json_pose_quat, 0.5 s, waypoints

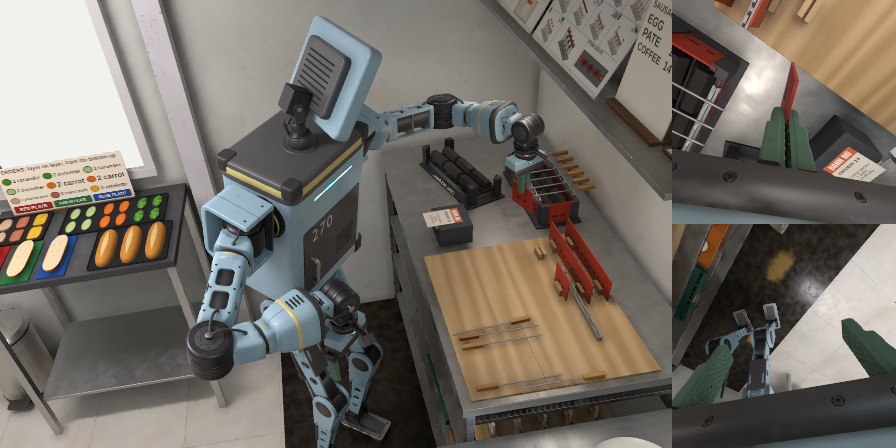R 298 -269 134, 0 0 -100, 0 -100 0, 110. L 436 499 195, -1 0 -100, -48 -88 0, 2. Base. Camera 965 -1051 1337, -51 61 -61, 82 56 -12
{"right": {"position": [0.298, -0.269, 0.134], "rotation": [0.001, -1.000, 0.000, 0.001], "gripper": 0.110}, "left": {"position": [0.436, 0.499, 0.195], "rotation": [0.002, -0.969, 0.247, 0.004], "gripper": 0.002}, "base": [0.000, 0.000, 0.000]}

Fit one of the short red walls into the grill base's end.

{"left": {"position": [0.284, 0.605, 0.183], "rotation": [-0.001, -0.999, -0.045, 0.007], "gripper": 0.000}}
